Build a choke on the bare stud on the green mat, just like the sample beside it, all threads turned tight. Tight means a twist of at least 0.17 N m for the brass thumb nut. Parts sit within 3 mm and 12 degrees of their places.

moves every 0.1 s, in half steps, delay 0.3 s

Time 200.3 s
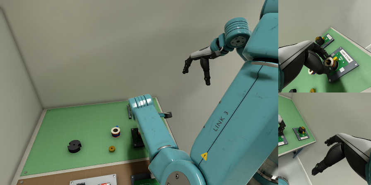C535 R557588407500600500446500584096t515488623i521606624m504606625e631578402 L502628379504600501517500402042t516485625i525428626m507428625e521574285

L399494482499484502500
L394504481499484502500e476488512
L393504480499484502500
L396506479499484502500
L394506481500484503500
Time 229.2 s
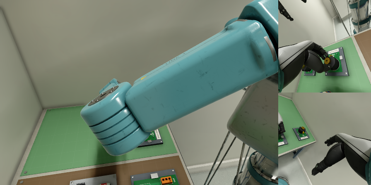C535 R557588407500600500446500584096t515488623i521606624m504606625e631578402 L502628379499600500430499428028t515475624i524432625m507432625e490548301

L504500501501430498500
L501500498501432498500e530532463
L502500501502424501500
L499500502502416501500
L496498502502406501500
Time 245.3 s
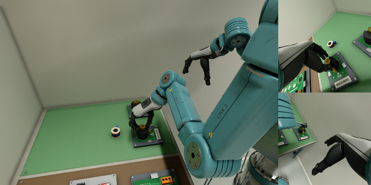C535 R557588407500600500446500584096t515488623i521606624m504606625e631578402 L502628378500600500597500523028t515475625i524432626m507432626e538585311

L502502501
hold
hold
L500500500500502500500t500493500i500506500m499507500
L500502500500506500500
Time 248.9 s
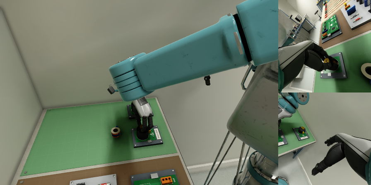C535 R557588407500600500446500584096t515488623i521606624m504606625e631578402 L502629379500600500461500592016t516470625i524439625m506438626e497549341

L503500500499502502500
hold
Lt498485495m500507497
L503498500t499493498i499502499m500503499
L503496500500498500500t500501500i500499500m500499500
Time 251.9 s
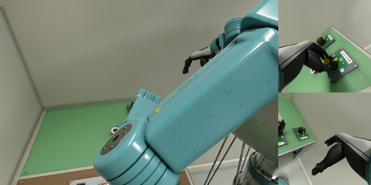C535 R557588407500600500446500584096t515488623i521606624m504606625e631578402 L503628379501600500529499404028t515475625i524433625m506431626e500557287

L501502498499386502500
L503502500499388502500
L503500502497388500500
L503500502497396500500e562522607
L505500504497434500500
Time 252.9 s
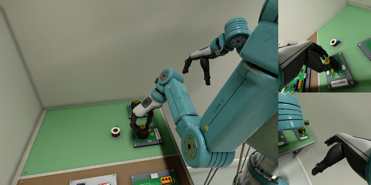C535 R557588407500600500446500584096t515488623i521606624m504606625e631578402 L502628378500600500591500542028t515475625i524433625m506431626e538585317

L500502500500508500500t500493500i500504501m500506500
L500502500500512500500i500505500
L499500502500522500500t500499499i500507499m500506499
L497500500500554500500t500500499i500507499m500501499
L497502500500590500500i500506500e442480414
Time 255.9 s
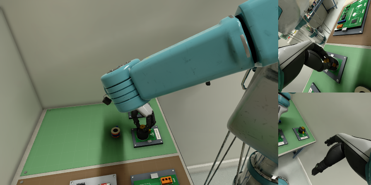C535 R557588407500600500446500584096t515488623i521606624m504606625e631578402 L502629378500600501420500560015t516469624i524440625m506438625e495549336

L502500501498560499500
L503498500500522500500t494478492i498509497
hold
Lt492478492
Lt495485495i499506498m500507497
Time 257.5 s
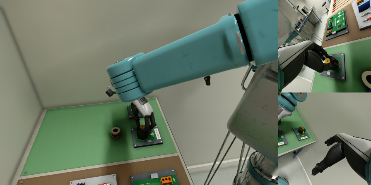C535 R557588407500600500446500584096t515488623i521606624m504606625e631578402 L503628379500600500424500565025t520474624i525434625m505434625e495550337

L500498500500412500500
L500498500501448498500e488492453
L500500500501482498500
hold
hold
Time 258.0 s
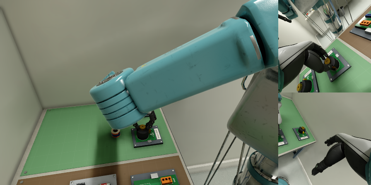C535 R557588406500600500446500584096t515488623i521606624m504606625e631578402 L503628379500600500401500485027t516475624i524433625m506433625e491550318

hold
hold
L500500497
hold
hold
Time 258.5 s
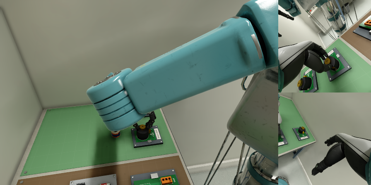C535 R557588407500600500446500584096t515488623i521606624m504606625e631579402 L503628379500600500402500482027t516475624i524433625m506432625e490549316

L500502500t499499500
L500504500500502500500t499495500i500504500m500504500
L500502500500504500500
Lt500495500
L500500500500504500500t500501500i500504501m500504501
L502500501500510500500
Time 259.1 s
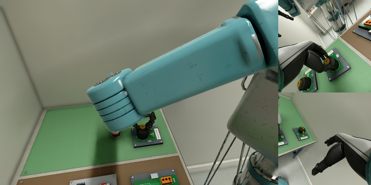C535 R557588407500600500446500584096t515488623i521606624m504606625e631579402 L503629378500600500401501483025t515473624i524433625m506433625e490549316

L502500501500522500500i500505500m500499500
L498500499499532502500t500495499i500503499m500502499
L498502499499536502500t501486497i499506498m500505498
L500500500500538500500t502482495i498508497m500509497
L500500500500540500500t501484495
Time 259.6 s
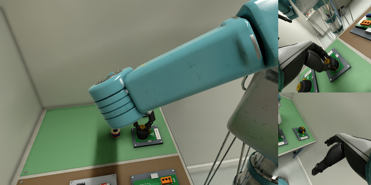C535 R557588407500600500446500584096t515488623i521606624m504606625e631579402 L503629378501600500400501492020t515473625i524439626m506438626e490549319

L500500500500540500500t500484495i499509497m500508497
L500500500500538500500
L500500500500538500500t497482494i499510496m499509496
L498500499500538500500t496480493i498511496m499509496
L498500499500538500500t496478492m500510496
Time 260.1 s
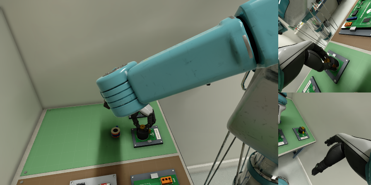C535 R557588407500600500446500584096t515488623i521606624m504606625e631579402 L503629378500600500404500527015t518470624i524440625m506439625e492550327

L500500500499530502500t495478492m500509496
L500500500499520502500
L500500500500514500500t493478492
L500500500500514500500
L500500500500514500500
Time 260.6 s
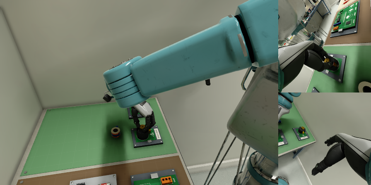C535 R557588407500600500446500584096t515488623i521606624m504606625e631579402 L503629378500600500418500557014t520469624i524440625m506440625e494550334

L500500500500514500500
L502500501500514500500t492479492
L502500501500514500500
L502500501500514500500t490480492e501492508
L502500501500514500500
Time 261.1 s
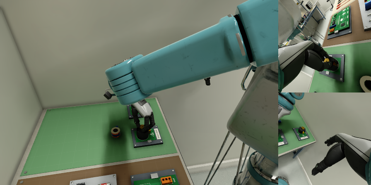C535 R557588407500600500446500584096t515488623i521606624m504606625e631579402 L502629378500600500425500566013t520468624i524441625m505440625e495550336

L502500501500514500500
L503500500500514500500
L503500500500514500500t489480492m501511495
L502500501500514500500
L502500501500514500500t488480492i498509497
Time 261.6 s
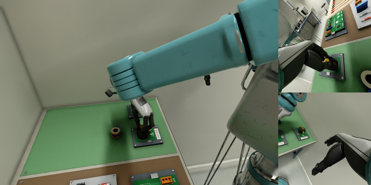C535 R557588407500600500446500584096t515488623i521606624m504606625e631578402 L502629378500600500432500574013t520468624i524441625m505439625e495549338

L502500501500514500500t488479492m500510496
L502500501500514500500
L502500501500516500500
L504500501500516500500
L504500501500514500500
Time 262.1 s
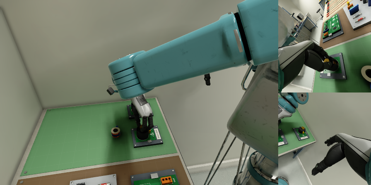C535 R557588407500600500446500584096t515488623i521606624m504606625e631578402 L502629378500600499441500581013t520469624i524442625m506439625e496549339

L500500500500500500500i498507497m500511495
hold
hold
hold
hold
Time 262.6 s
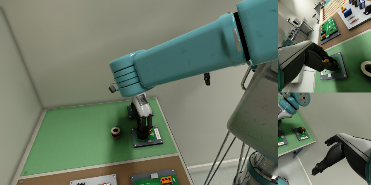C535 R557588407500600500446500584096t515488623i521606624m504606625e631578402 L502629378500600499447501585013t519469624i524442625m506439625e496549340

Lt495482494i499506498m500510496
Lt495492497i500503499m500505498
Lt499500500i500499500m500499500
Lt499501500
Lt499502500i499498500m500498500
Lt499502500i500498500m500498500
Lt499504500i500496500m500496500
Lt497510500i500488500m500490500
Lt496515500i500484500m500486500
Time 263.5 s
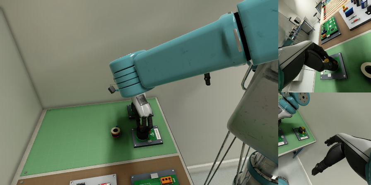C535 R557588407500600500446500584096t515488623i521606624m504606625e631578402 L502629378500600499447501585017t520471624i524440625m506437625e496549340

Lt497514500i500484500m500486500
Lt498508500
hold
hold
Lt499500500
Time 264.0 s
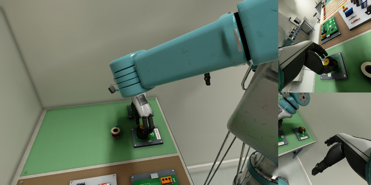C535 R557588407500600500446500584096t515488623i521606624m504606625e631578402 L502629378500600499447501585050t516486624i524422625m506421626e496549340

hold
L500492500
L500482500
L500464500
L500444500
L500426500
L500416500
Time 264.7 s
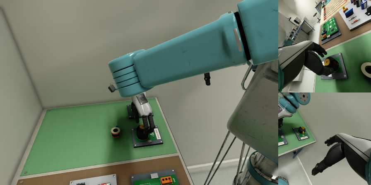C535 R557588407500600500446500584096t515488623i521606624m504606625e631578402 L502626378500600499447500585054t515488624i524419625m506418625e495547339

L500420500500500500500
L500434500e480462490
L500454500e485464494
L500472500e491474498
L500486500e496486499
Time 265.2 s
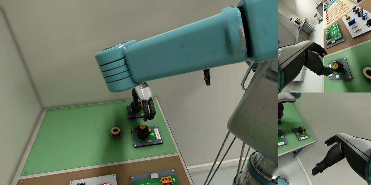C535 R557588407500600500446500584096t515488623i521606624m504606625e631578402 L502608378500600500447500585054t515488624i524419625m506418625e490541335

hold
hold
hold
L500500500
hold
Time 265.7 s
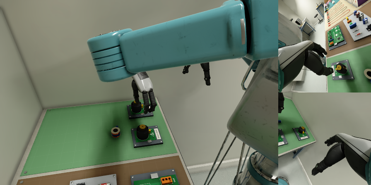C535 R557588407500600500446500584096t515488623i521606624m504606625e631578402 L502601378500600500447500585054t515488624i524419625m506418625e487535335

hold
hold
hold
hold
hold
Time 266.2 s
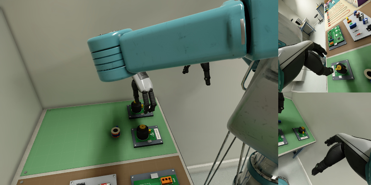C535 R557588407500600500446500584096t515488623i521606624m504606625e631578402 L502601378500600500447500585054t515488624i524419625m506418625e487535335

hold
hold
hold
hold
hold
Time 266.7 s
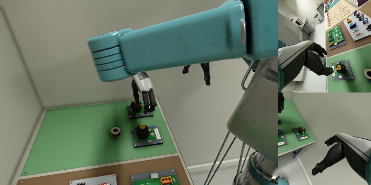C535 R557588407500600500446500584096t515488623i521606624m504606625e631578402 L502601378500600500447500585054t515488624i524419625m506418625e487535335

done
